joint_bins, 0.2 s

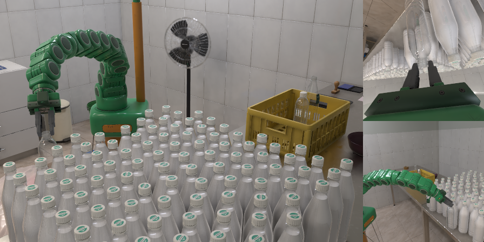R joints -29 17 24 6 -2 17 -35, 981 -44 1130, 75 18 -64, -23 97 0, 25. Camera 2077 360 1606, -93 1 -38, 1 100 0

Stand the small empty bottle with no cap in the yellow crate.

130 120 129 137 103 122 139 64
